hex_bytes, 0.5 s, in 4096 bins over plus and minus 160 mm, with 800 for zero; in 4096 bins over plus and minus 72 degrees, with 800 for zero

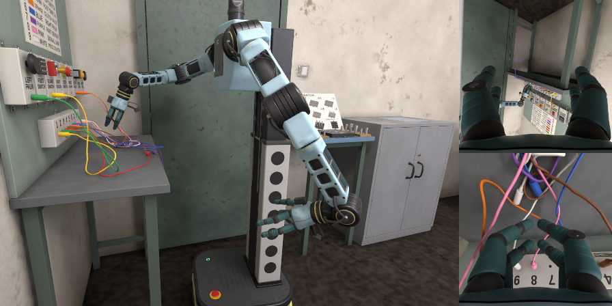R -542 173 1209, -40 91 -10, 25 0 -97, 5, tips 19 -10 131, 19 10 131, -19 11 131, -19 -10 131. L 140 377 732, -76 39 52, -52 12 -85, 112, tips 19 66 131, 19 -66 131, -19 -66 131, -19 66 131. Base. Camera 1101, 1 24 97, 100 -2 0

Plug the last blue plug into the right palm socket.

8C0859955754821675D3180079E7FF8008627FD8008647FC80079E7FE800800800800800800000800800800800800800800800800800800800800800800
